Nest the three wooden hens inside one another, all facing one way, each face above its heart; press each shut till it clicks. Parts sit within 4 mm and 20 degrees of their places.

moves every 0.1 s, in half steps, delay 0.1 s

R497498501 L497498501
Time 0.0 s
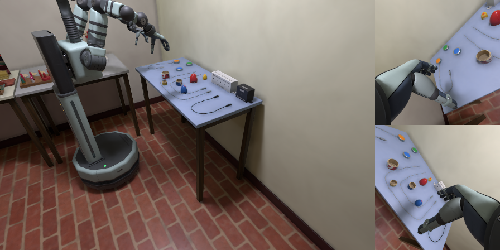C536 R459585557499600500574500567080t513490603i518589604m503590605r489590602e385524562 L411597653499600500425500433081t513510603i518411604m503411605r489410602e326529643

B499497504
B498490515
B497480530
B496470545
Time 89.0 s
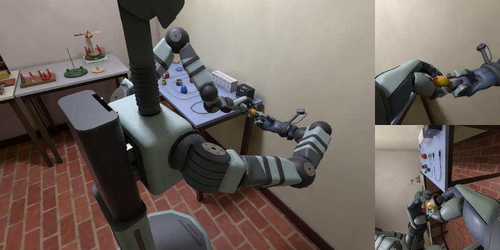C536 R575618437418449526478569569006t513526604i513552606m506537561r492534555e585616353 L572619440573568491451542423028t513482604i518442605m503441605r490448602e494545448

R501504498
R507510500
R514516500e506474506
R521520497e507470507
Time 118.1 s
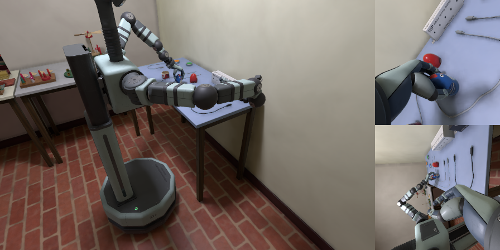C536 R543598481424450541493570571006t513526604i513552606m506537562r492534555e519585414 L481648602499600498411498455037t512486604i518437605m503435605r490441602e410549593

L496520502r500505499
hold
Lt504465488i499519495r500505498
hold
hold
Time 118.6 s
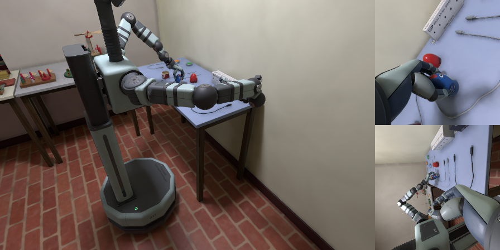C536 R542598481424450541493570571006t513526604i513552606m506537562r492534555e519585415 L481649602500600498411499455037t512487604i518438605m503436605r489444602e410549593

L493508500t503469491i499516496m501510498r501503500
L493496500t502473493i499513497m501509498r501502500
L496480499t502476495i499512498m501508499
L496466499t501478495i499511498r500501499
L497470498t501480496i499511498m500508498
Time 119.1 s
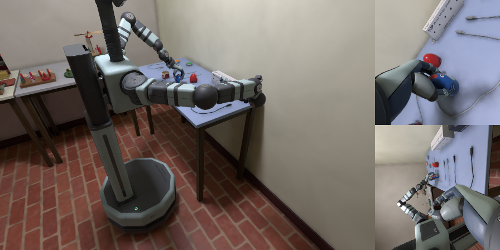C536 R543598482424450542493570571006t513526604i513552606m506537562r492534555e519585414 L481648602498600497411497455038t513487604i518437605m503436605r490444602e409548592

Lt501481496i499510498
L497498501t501482497m500507498
hold
Lt501482497r500501500
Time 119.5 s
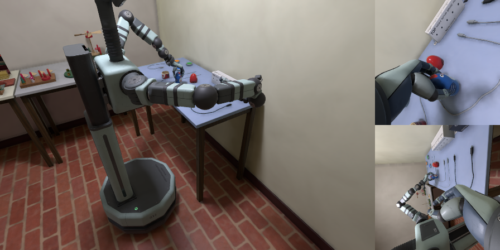C536 R543598481424450541493570571006t513526604i513552606m506537562r492534555e519585414 L481644602499600498411498455038t513487604i518437605m503436605r489443602e408546591

Li500509499
L497496501500502500500t500483497m501506499
L496484502501510498500
L491472506501520498500
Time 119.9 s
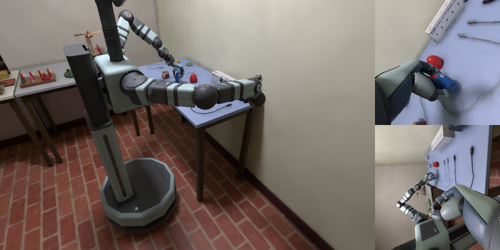C536 R543598481424450541493570571006t513526604i513552606m506537562r492534555e519585414 L481644602499600497410498456038t513488604i518437605m503436605r489443602e408546591

L484470514501528498500i499509498
L479474522500534500500
L476482525500538500500
L474484526500538500500
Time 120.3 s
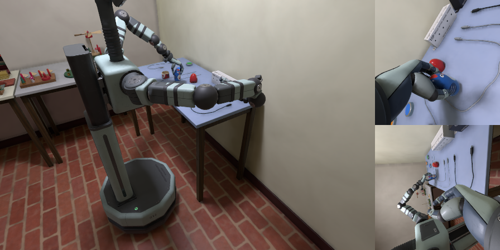C536 R543598481424450541493570571006t513526604i513552606m506537562r492534555e519585414 L478638605499600498404498473038t512487604i518437605m503436606r489443602e399546592

L473486528501538498500
L473486528501538498500
L473490528503538499500
L473490528502538501500
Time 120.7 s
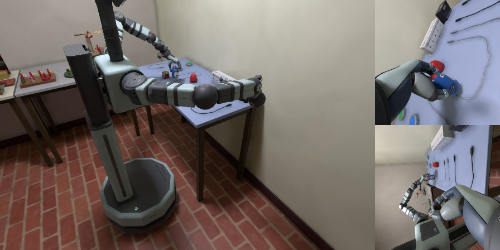C536 R543598482424450541493570571006t513526604i513552606m506537562r492534555e519585414 L473636610499600499400499501038t512487604i518437605m503436606r489443602e392548594

L473490528500538500500
L473490528500536500500
L474490526500536500500
L474490526501538498500
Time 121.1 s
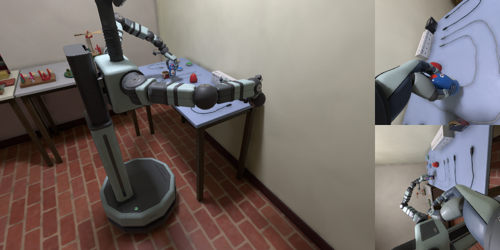C536 R543598482424450542493570571006t513526604i513552606m506537562r492534555e519585414 L468634616499600499404499528038t512487604i518437605m503436606r489443602e391550595

L474492526501538498500
L473492528500536500500
L473492528502538501500
L474492526500538500500
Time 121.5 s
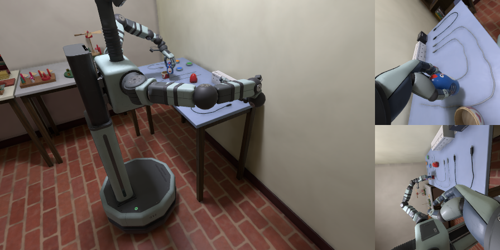C536 R543598482424450542493570571006t513526604i513552606m506537562r492534555e519585414 L463632622499600500415500553038t512487604i518437605m503436606r489443602e393552597

L474494526500538500500
L473494528500536500500
L473494528500536500500
L473494528500536500500
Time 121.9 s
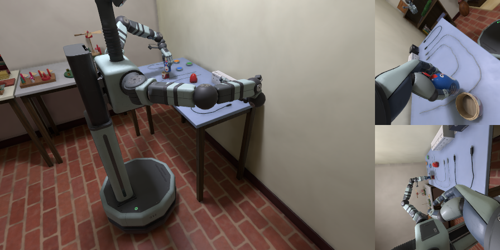C536 R543598482424450542493570571006t513526604i513552606m506537562r492534555e519585414 L458631628500600500433500574038t512487604i518437605m503436606r489443602e398555599

L474496526500538500500
L474498526500536500500
L474504526501532498500
L476510522501526498500
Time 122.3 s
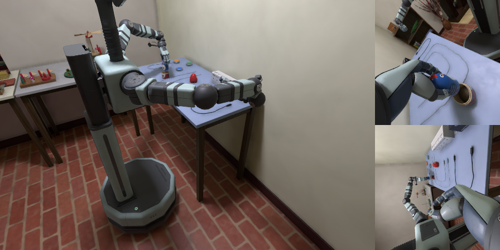C536 R543598482424450542493570571006t513526604i513552606m506537562r492534555e519585414 L452630634500600500455500589038t512487604i518437605m503436606r489443602e403560601

L485508512500514500500
L493502503
hold
hold
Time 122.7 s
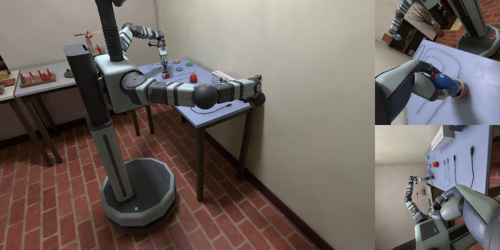C536 R543598482424450542493570571006t513526604i513552606m506537562r492534555e519585414 L449632638500600500466500594038t512487604i518437605m503436606r489443602e405565603

hold
Lt501484498m500507498
hold
L499498497
hold
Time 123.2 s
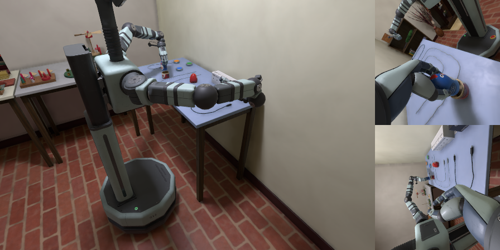C536 R543598482424450542493570571006t513526604i513552606m506537562r492534555e519585414 L450632637500600500465500594038t512488605i518437605m503436605r489443602e405565603

hold
L498498496
hold
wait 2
L507508497502500504500
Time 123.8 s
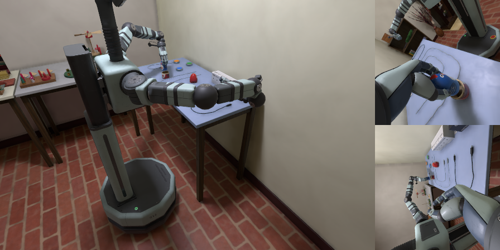C536 R543598482424450542493570571006t513526604i513552606m506537562r492534555e519585414 L450632637500600500465500594038t513488605i518437605m503436605r489443602e405564603

L515518495502500508500
L512524496
L504526498
L497534498
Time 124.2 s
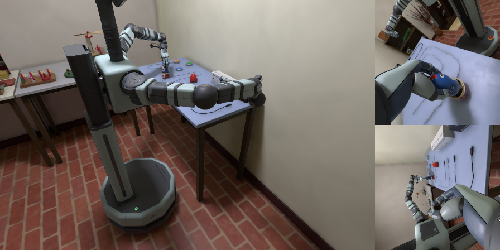C536 R543598482424450542493570571006t513526604i513552606m506537562r492534555e519585414 L452636637496600501465498594038t513488605i518437605m503436605r489443602e408566603

L497544498
L498544499
L498536499
L498522499
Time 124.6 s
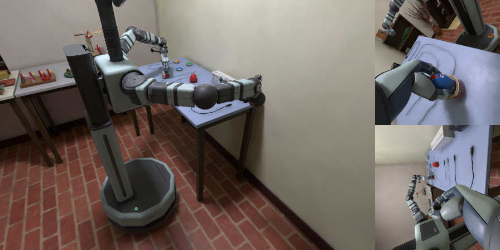C536 R543598482424450542493570571006t513526604i513552606m506537562r492534555e519585414 L452644637496600501465498594038t513488605i518437605m503436605r489443602e410570604

L498510499
hold
L497500498
hold
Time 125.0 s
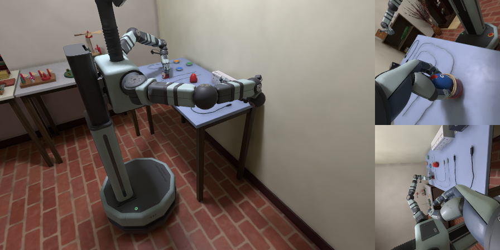C536 R543598482424450542493570571006t513526604i513552606m506537562r492534555e519585414 L452647637497600501465498594038t513488605i518437605m503436605r489444602e410572604

hold
L499500497t501487498i500506499m500505499
Lt500496500i500502500m500502500
Lt500501500i500499500m500499500r500499500
hold
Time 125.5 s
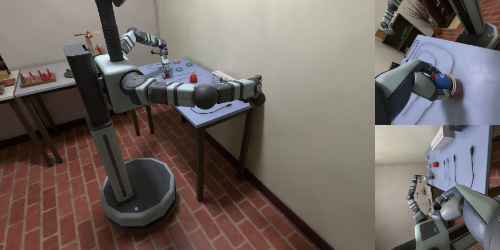C536 R543598482424450542493570571006t513526604i513552606m506537562r492534555e519585414 L452647637497600501465498594040t513489605i518437605m503436605r489444602e410572604

Li500499500m500499500r500498500
Lt500501500i500499500m500499500r500498500
L497496498t500503500i500497500m500497500r500496500
L497490498t500506500i500493500m500494500r500491500
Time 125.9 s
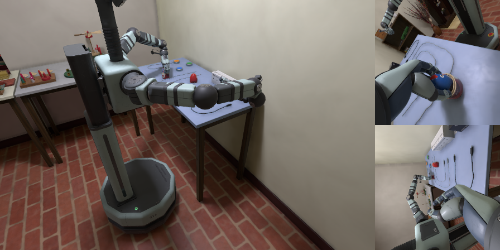C536 R543598482424450542493570571006t513526604i513552606m506537562r492534555e519585414 L452647637497600501465498594043t513490605i518435605m503434605r489441602e410572604

L498474499t500508500i500490500m500491500r500488501
L499458497t500509500i499489500m500489500r500485501
L499450497t500508500i499489500m500489500r500485500
L498450496r500489499
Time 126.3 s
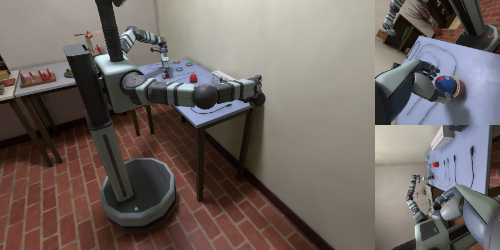C536 R543598482424450542493570571006t513526604i513552606m506537562r492534555e519585414 L452641637497600501465498594063t513499605i518424606m503424605r489427603e409570604

L497468498
L498488499
L498498499
hold
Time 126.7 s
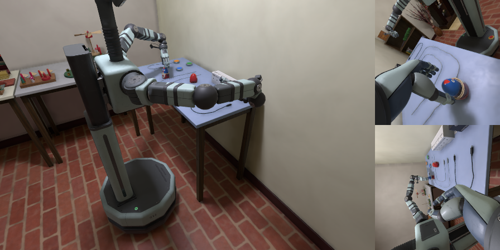C536 R543598482424450542493570571006t513526604i513552606m506537562r492534555e519585414 L452636637497600501465498594072t512503605i517419605m503418605r489419602e408566603

hold
hold
L510486495500490500500t500503500i500497500m501497500r500496500
L528476490501480498500
L555476478501470498500
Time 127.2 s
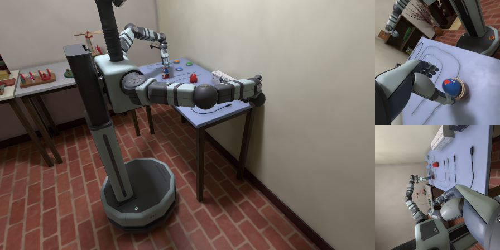C536 R543598482424450542493570571006t513526604i513552606m506537562r492534555e519585414 L452635637496600500463498593074t512504605i517418605m503418605r489418602e408566603

L576482471499464497500m500499500
L589490465499460497500
L595498464499458497500
L598502463501458498500
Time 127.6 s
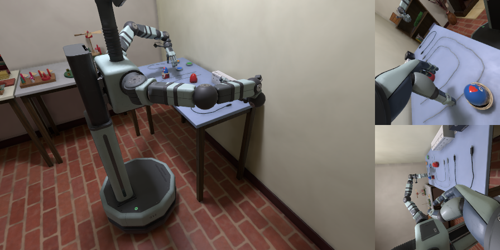C536 R543598482424450542493570571006t513526604i513552606m506537562r492534555e519585414 L467632631498600500441499581078t512506605i518415605m504416605r489415602e409562601

L597506465501460498500
L597510465499460497500
L594514466499460497500e537514495
L588516467501460498500
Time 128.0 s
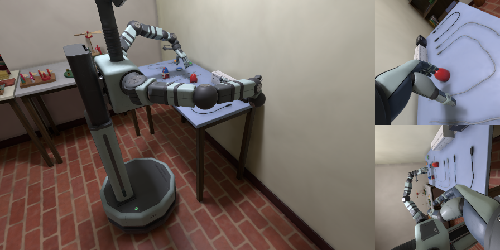C536 R543598482424450541493570571006t513526604i513552606m506537562r492534555e519585414 L488633624498600500420499560078t512506605i518415605m504416605r489415602e416562599

L579520470501458498500
L560524477501458498500
L539522485502458497500
L517514492501452498500
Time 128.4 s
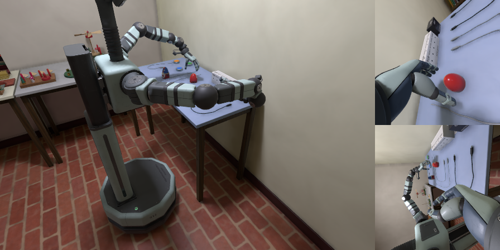C536 R543598481424450541493570571006t513526604i513552606m506537562r492534555e519585414 L505638618499600500406499534078t512506605i518415605m503415605r489415602e423563597

L504504498499442497500
L497498501499432497500
L497498501501426498500
L500498500500424500500e516488486
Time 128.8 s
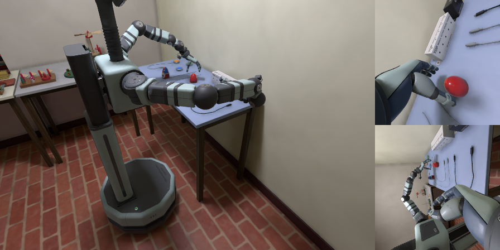C536 R543598481424450541493570571006t513526604i513552606m506537562r492534555e519585414 L507640617500600500400500493078t512506605i518415605m503416605r489415602e421560596

L500498500500424500500
L498498499500424500500
L498498499500424500500
L498500499500422500500
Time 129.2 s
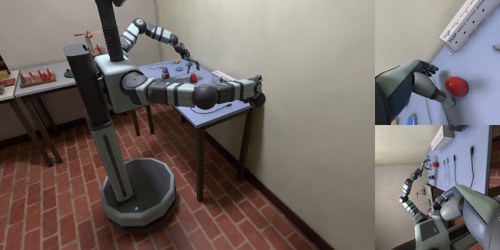C536 R543598481424450541493570571006t513526604i513552606m506537562r492534555e519585414 L507639617500600500418500442078t512506605i518415605m503416605r489415602e426557592

L498500499500424500500
L498500499498426499500
L497500501498432499500
L496500499500446500500
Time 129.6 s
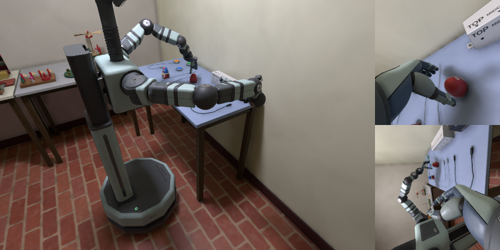C536 R543598481424450541493570571006t513526604i513552606m506537562r492534555e519585414 L508639617500600500460500408078t512506605i518415605m503416605r489415602e439558584

L496500499500462500500
L497500501500478500500
hold
hold
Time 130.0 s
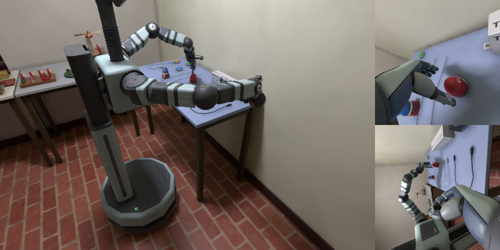C536 R543598481424450541493570571006t513526604i513552606m506537562r492534555e519585414 L508639617500600500489500401078t512506605i518415605m503416605r489415602e447561578

hold
hold
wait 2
L493498503
hold
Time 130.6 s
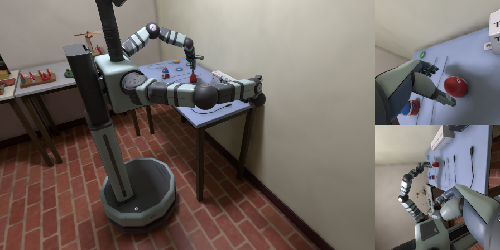C536 R543598481424450541493570571006t513526604i513552606m506537562r492534555e519585414 L508639617500600500490500401078t512506605i518415605m503416605r489415602e447561578

L496500502
hold
hold
L498516499t500499500i500501500m500501500r500502500
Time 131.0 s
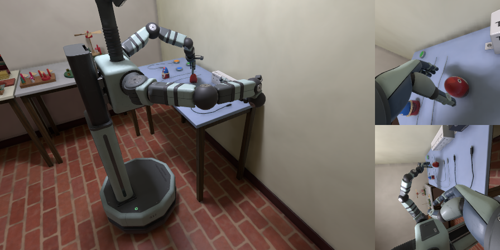C536 R543598481424450541493570571006t513526604i513552606m506537562r492534555e519585414 L507640617500600500490500401078t512506605i518415605m503416605r489415602e447561578

L500534500t500496500i500505500m500505500r500506500
L500550500t500496500
L500556500t500496500i500504500m500505500r500506500
L498552499t500496500i500504500m500505500r500506500
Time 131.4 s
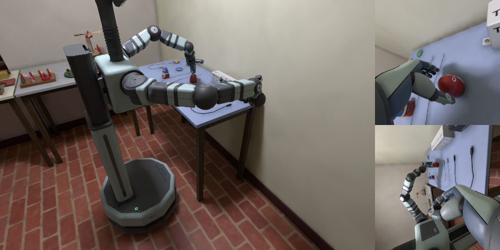C536 R543598481424450541493570571006t513526604i513552606m506537562r492534555e519585414 L508647617500600500489500401069t513502605i517420606m504420605r489420602e448565578

L497540501t500496500i500504500m500505500r500506500
L497526501t500496500i500504500m500505500r500506500
L497514501t500497500i500504500m500505500r500506500
Lt500497500i500504500m500505500r500505500
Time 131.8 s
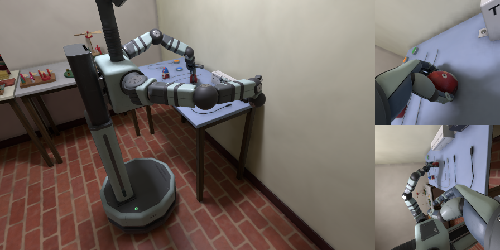C536 R543598481424450541493570571006t513526604i513552606m506537562r492534555e519585414 L508655617500600500489500401060t513498605i517425606m504426605r489427602e450570579

Lt500497500i500504500m500505500r500505500
Lt500497500i500504500m500505500r500505500
Lt500501500i500504500m500500499r500505500
Li500504500m500499500r500505500
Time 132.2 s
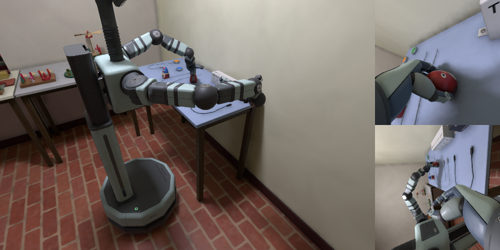C536 R543598481424450541493570571006t513526604i513552606m506537562r492534555e519585414 L508656617500600500489500401054t513496605i517429606m504430606r489434602e451571579

Lt500498500i500501500m500501500r500501500
L497500501t500489500i500503500m500504500
Lt501482499i500506499m500506499
Lt501481499i500509499
Li500510499m500507499
Li500511499m500508499r500501500
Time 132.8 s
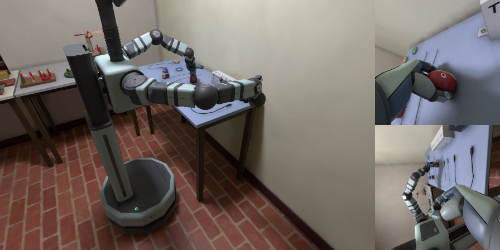C536 R543598481424450541493570571006t513526604i513552606m506537562r492534555e519585414 L508656617500600500489500401051t513494605i518430605m504430605r489435602e451571579

hold
L496496499
L494480501500504500500
L491460503500510500500
L481446507500522500500
L474446507500536500500e438454536
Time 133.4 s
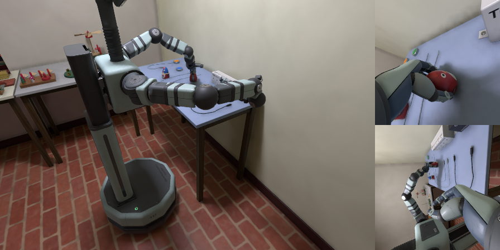C536 R543598481424450541493570571006t513526604i513552606m506537562r492534555e519585414 L507652617500600500486500401051t513494605i518431605m504430605r489436602e449568580

L480464506500548500500e435466541
L491486503500558500500e440480537
L497498501500566500500
L497498501498570499500
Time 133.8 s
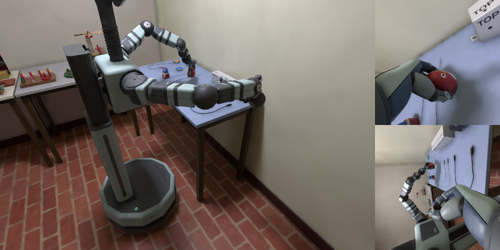C536 R543598481424450541493570571006t513526604i513552606m506537562r492534555e519585414 L504644618500600500455500411051t513494605i518431605m504430605r489436602e436559587

L497498501499572497500
L497498501501572498500
L497498501501572498500
L497498501500572500500
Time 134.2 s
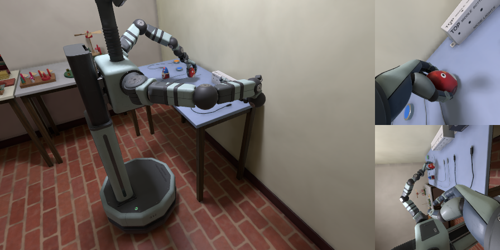C536 R543598481424450541493570571006t513526604i513552606m506537562r492534555e519585414 L504645618500600500417500444051t513494605i518431605m503431605r489436602e424559594

L497500501500570500500
L494496501500564500500
L480480506500554500500
L461462513500546500500
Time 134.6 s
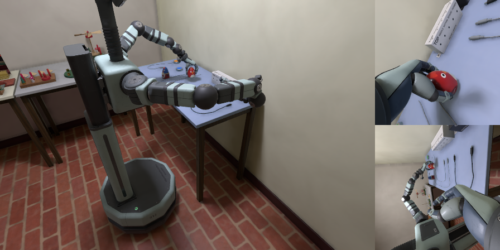C536 R543598481424450542493570571006t513526604i513552606m506537562r492534555e519585414 L504644618500600500400500490051t513494605i518431605m503431605r489436602e419562598

L439452520501542498500
L426452526500540500500
L418458528500540500500
L417464529500540500500
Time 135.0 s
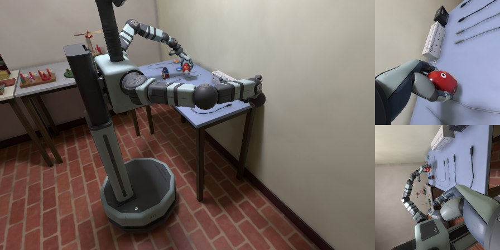C536 R543598481424450541493570571006t513526604i513552606m506537562r492534555e519585414 L493636622500600500403500522051t513494605i518431605m503431605r489436602e411559599

L414472530500540500500
L411478530500540500500
L409484529500540500500
L409488529501542503500
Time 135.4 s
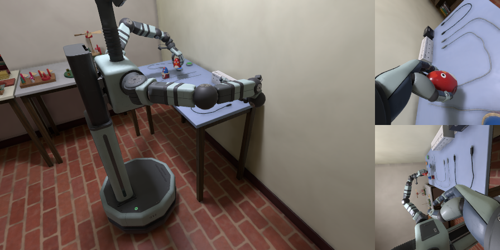C536 R543598482424450541493570571006t513526604i513552606m506537562r492534555e519585414 L476630629501600500413501550051t513494605i518431605m503431605r489436602e402558600

L411494530501542503500
L417500529500540500500
L434510521500534500500t500482498
L454514513499526502500
